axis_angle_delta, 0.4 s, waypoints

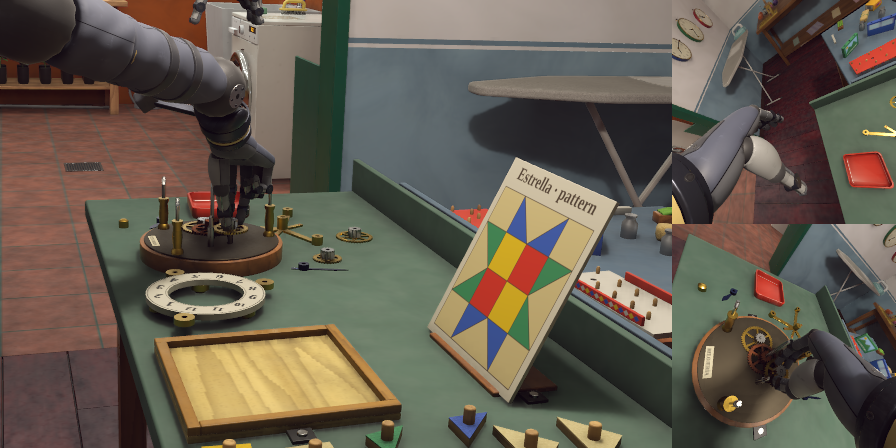R 473 -341 864, 0 0 -100, 74 67 0, 17, tips 15 31 125, 24 62 126, 7 64 125, -10 41 66, -22 39 59. L 630 -25 1109, 0 0 -100, -100 0 0, 96, tips 15 12 123, 21 -106 124, 4 -106 125, -13 -107 122, -28 -104 102. Base. Camera -137 -1465 1230, 55 79 -28, 83 -56 5

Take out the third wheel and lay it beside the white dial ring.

right position: 0.0 0.0 0.0; gripper: 0.0; thumb: 0.0 0.3 0.0; index: -0.1 -0.5 0.0; middle: 0.0 -0.7 0.0; ring: 0.0 0.0 0.0; little: 0.0 0.0 0.0
base: 0.0 0.0 0.0
